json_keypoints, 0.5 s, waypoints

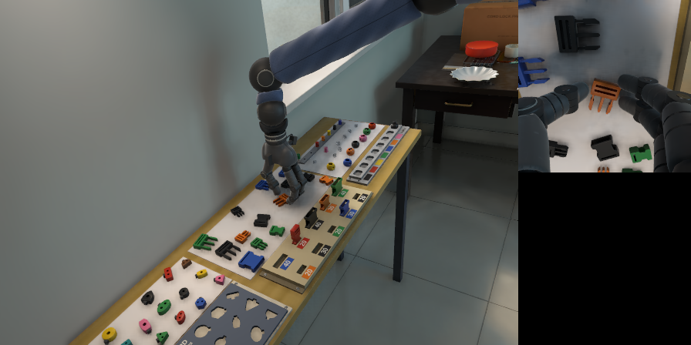R 839 -380 28, -1 0 -100, -99 16 1, 37, tips 0 -32 176, 15 26 177, -15 30 178. Base. Camera 304 387 691, 53 -66 -53, -83 -54 -16
{"arm": {"points": [840.0, -379.4, 148.2, 867.0, -384.2, 27.9, 810.8, -375.0, 28.4], "thumb": [0.0, -31.6, 176.4], "index": [15.2, 25.7, 177.1], "middle": [-15.2, 29.9, 178.5]}, "base": [0.0, 0.0, 0.000]}

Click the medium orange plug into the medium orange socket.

{"arm": {"points": [825.7, -410.2, 200.3, 854.5, -402.5, 80.3, 818.7, -356.1, 89.3], "thumb": [0.0, -31.8, 176.4], "index": [15.2, 29.6, 178.1], "middle": [-15.2, 30.1, 178.5]}}
